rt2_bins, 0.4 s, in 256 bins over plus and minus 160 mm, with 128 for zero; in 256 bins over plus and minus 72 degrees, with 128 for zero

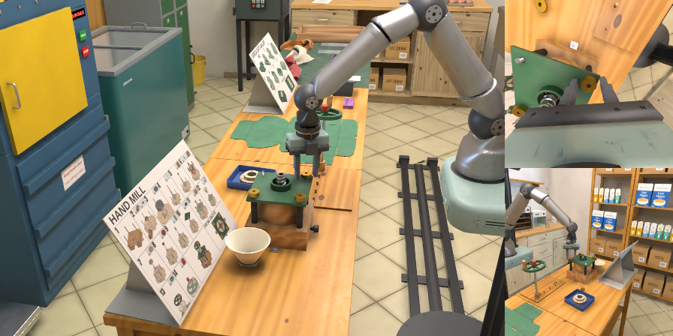R 533 175 161, 0 0 -100, -91 -43 0, 42. Base. Camera 382 1473 851, 20 -87 -46, -98 -22 -2

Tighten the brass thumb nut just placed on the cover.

0 128 128 128 128 128 219 158 128 128 128
